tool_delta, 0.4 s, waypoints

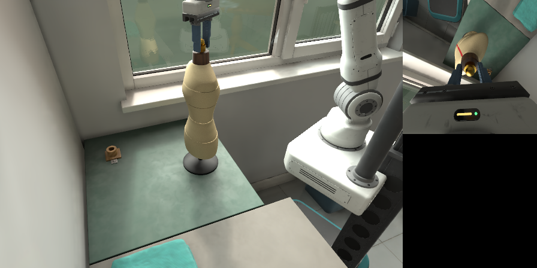R 1 254 744, 0 100 0, -55 0 -84, 36. Base. Camera 721, 0 61 79, 100 0 0

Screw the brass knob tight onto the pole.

R500500500500500500464 B500500500
